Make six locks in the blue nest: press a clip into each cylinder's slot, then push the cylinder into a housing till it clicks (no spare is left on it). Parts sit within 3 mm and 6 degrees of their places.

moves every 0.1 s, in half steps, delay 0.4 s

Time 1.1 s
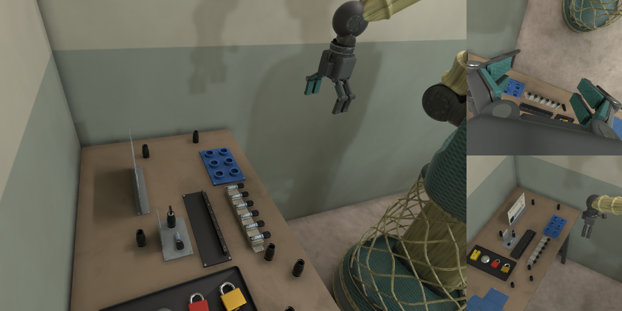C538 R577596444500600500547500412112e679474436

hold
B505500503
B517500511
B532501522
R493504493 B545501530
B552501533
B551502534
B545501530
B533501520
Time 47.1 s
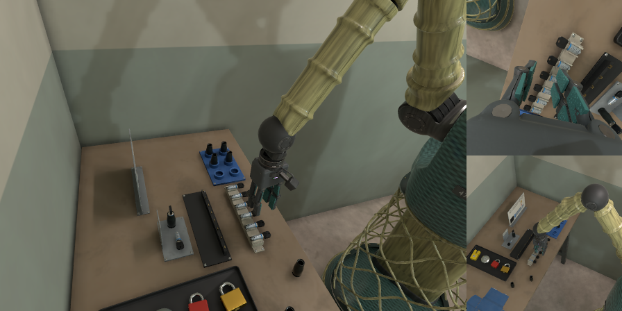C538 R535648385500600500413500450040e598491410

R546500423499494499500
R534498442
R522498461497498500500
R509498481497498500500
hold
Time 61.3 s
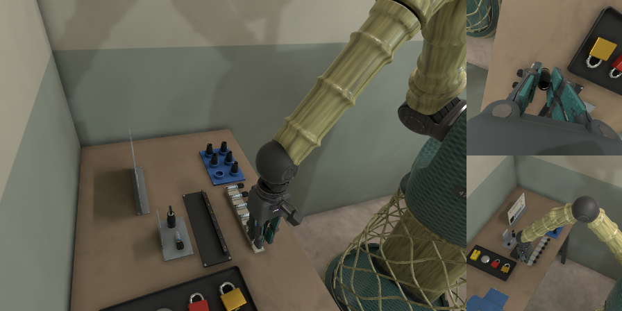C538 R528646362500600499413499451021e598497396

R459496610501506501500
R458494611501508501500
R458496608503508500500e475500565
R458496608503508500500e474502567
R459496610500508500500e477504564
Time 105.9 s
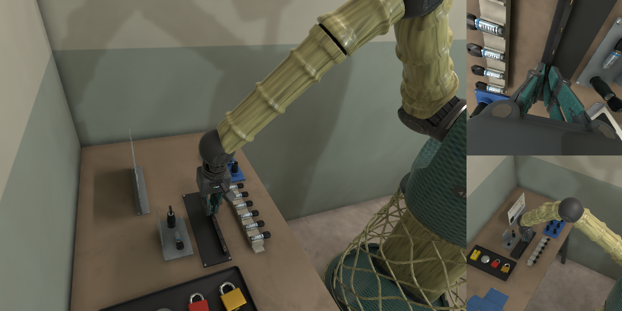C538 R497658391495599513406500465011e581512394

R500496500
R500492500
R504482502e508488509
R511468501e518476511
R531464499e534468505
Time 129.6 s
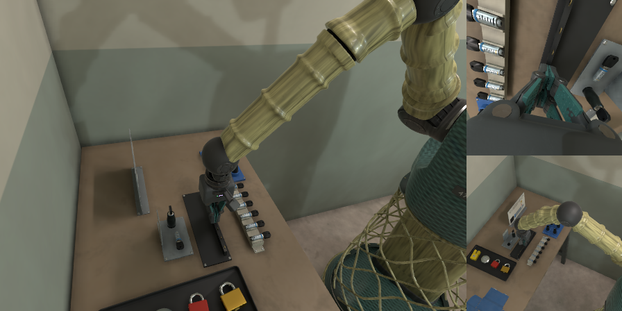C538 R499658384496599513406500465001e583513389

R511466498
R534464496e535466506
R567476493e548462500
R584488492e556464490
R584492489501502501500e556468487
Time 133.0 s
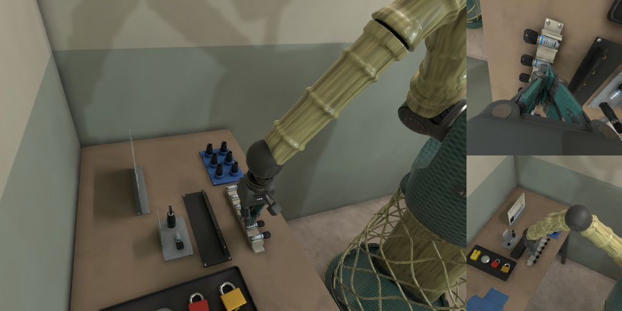C538 R524655381495599513406499466000e599502385

hold
R501502501
R500502503
R500502503
R499502501
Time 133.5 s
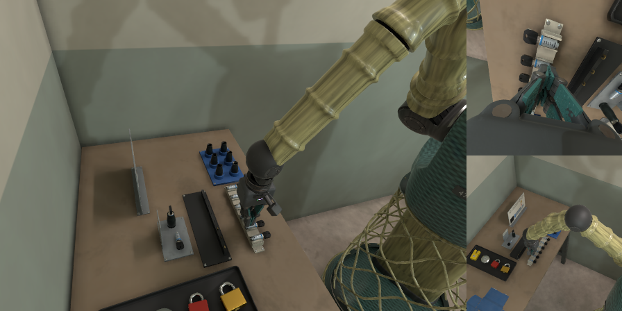C538 R524656380495599513406500466000e599503385

hold
R501502499
hold
hold
hold
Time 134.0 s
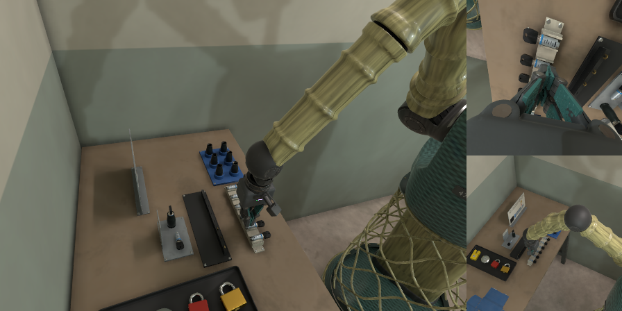C538 R523656381495599513406500466000e598503385

R500496500
hold
R500496500
hold
hold
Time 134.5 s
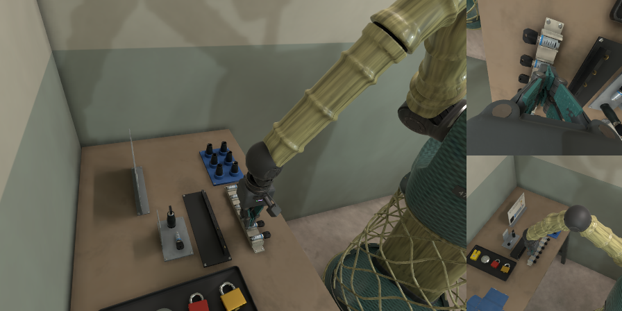C538 R523657381495599513406500466000e598503385

hold
R500500500499498499510
hold
R500498500500500500500
R501492499
R501488499
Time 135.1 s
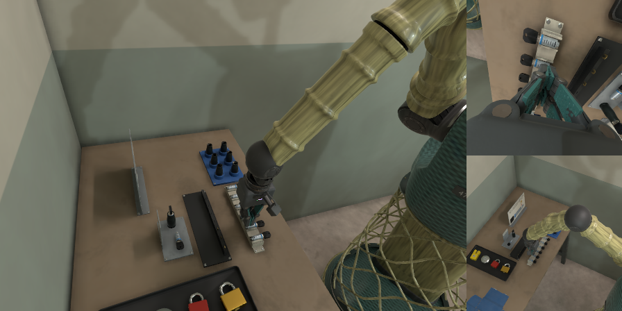C538 R523656381495599513406500466000e599503385

R497490500500500500492
R492496500
R489500497
R489500497
R493504498
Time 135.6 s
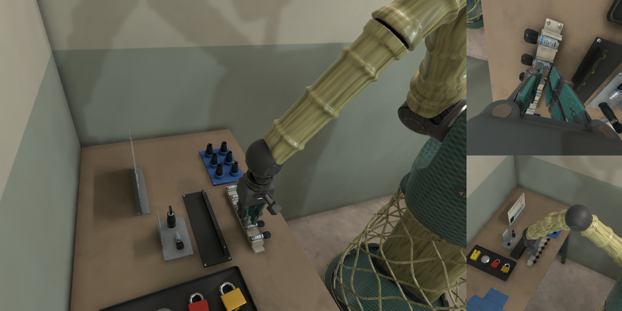C538 R523655381495599513406500466016e599502386

R497508500
R500510500
R501510499
hold
R500502500
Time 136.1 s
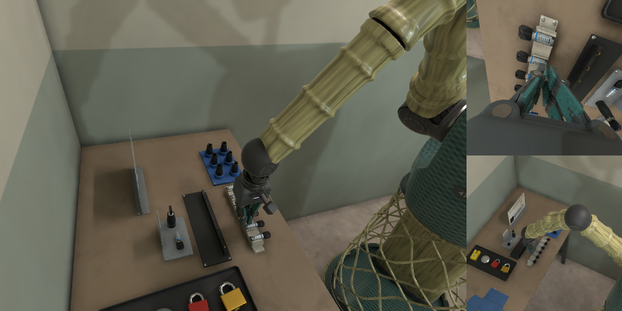C538 R521654380495599513406500466006e598503386

hold
hold
hold
R497482500
R489468499
R463474495499498499500
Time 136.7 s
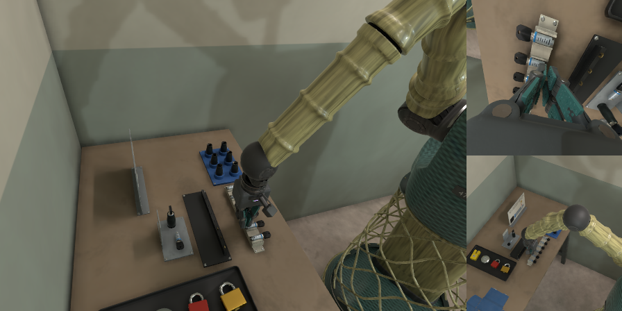C538 R521657380495599513406500466006e597504385

R438490491
R428502489
R437502490
R455500492
R470500497
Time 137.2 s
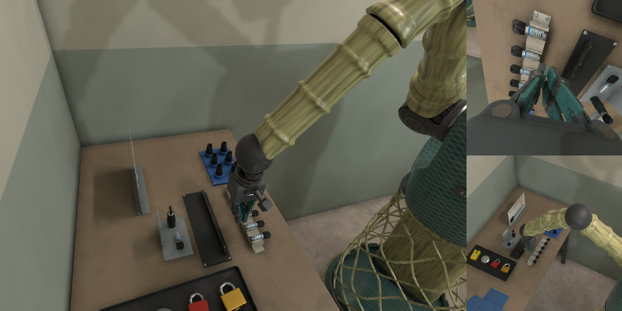C538 R515651380496599512406500465006e597503387

R485502498
hold
hold
hold
hold
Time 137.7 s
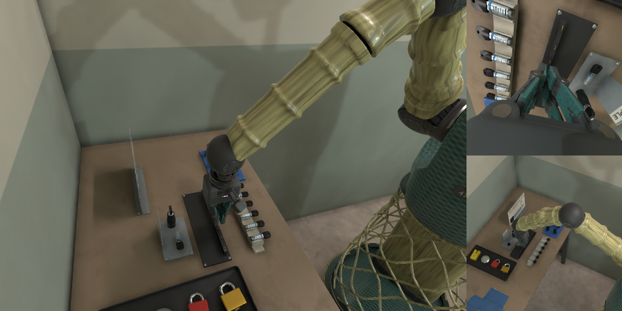C538 R502652378496599513406501465006e588509387

hold
R502512496500500500505
R502524493
R500526494
R501518499
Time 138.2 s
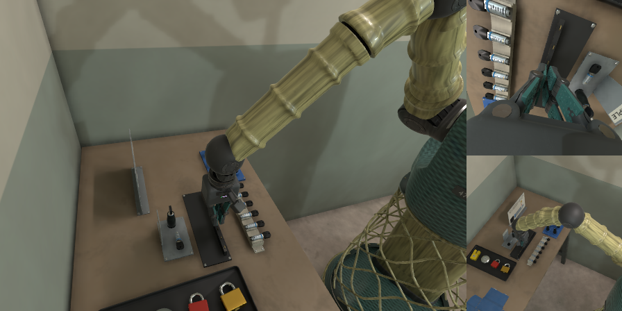C538 R502652378496599513406501465006e588510387

R503510500
hold
R500502500
hold
hold
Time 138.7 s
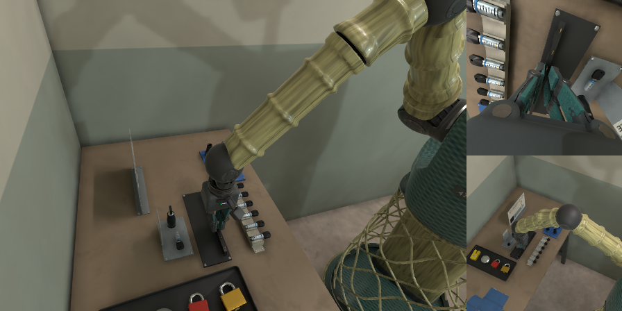C538 R502657377496599513406501465011e586512385

R500498500
R500498500500500500489
hold
hold
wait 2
R500496500
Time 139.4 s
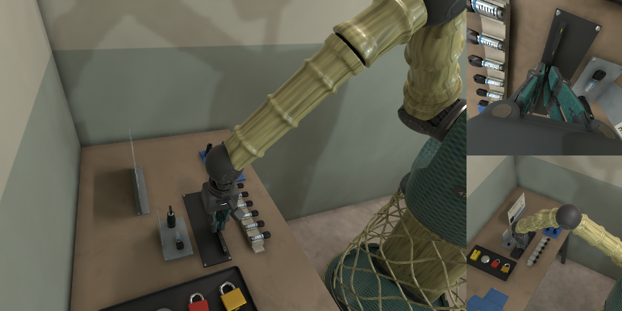C538 R502658377496599513406501465011e585513385

R501490499
R509474498
R523462496e529470506
R553468490501500501500e547464498
R577482484
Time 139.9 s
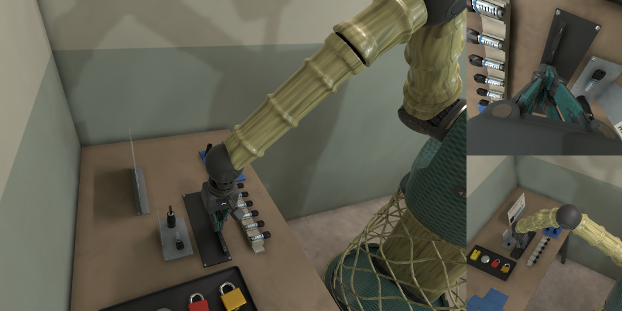C538 R502658377496599513406501465000e586513385

R587492480501502501500
R583494482
R563496489
R541498492
R520500495
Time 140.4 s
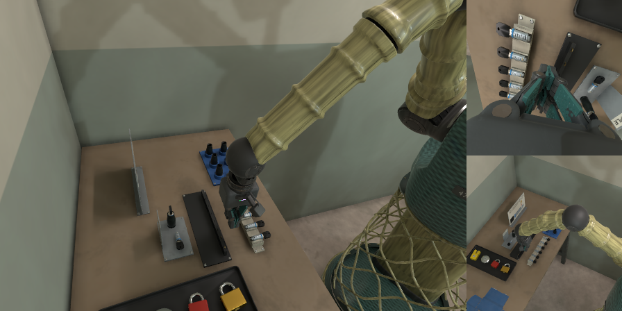C538 R515651374495599513406499465000e595505385

hold
R500500500
hold
hold
hold
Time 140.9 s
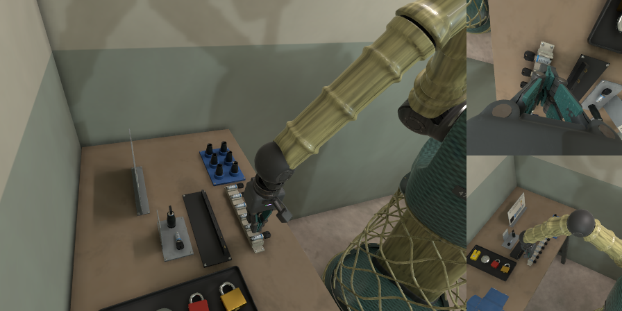C538 R527650371494599513406499466000e606501381

R500512500
R501524499
R500524497
R500516500
R500508500
R500506500
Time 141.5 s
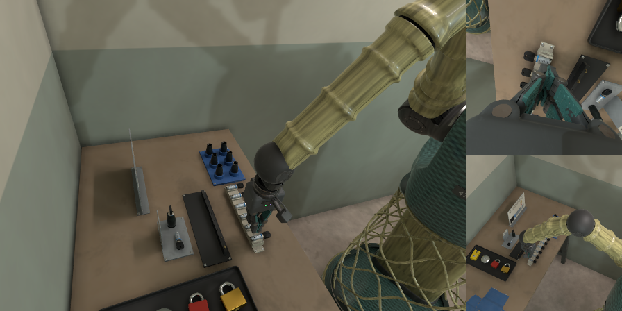C538 R527650371495599513406500466000e605501381

hold
hold
hold
hold
R503500500
